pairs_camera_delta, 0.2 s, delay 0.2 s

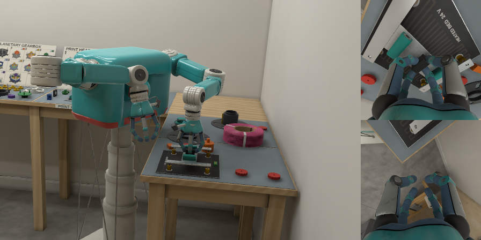R -116 60 1413, 17 98 10, 12 8 -99, 27, tips 0 -20 123, 20 0 123, 0 20 123, -20 0 123. L 39 115 1591, -6 96 28, -99 -8 7, 29, tips 0 21 122, 15 0 122, 0 -21 122, -10 0 122. Base. Camera 1471, 6 -96 -28

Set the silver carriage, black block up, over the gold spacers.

R: position x=+0 y=+0 z=+0 grip=+1 thumb thumb_x=+0 thumb_y=+0 thumb_z=+0 index index_x=+1 index_y=+0 index_z=+0 middle middle_x=+0 middle_y=+0 middle_z=+0 ring ring_x=-1 ring_y=+0 ring_z=+0 | L: position x=+0 y=+1 z=+1 grip=-15 thumb thumb_x=+0 thumb_y=-30 thumb_z=-21 index index_x=-39 index_y=-1 index_z=-35 middle middle_x=+2 middle_y=+39 middle_z=-32 ring ring_x=+37 ring_y=-1 ring_z=-36 | base forward=+0 left=+0 turn_left=+0.0
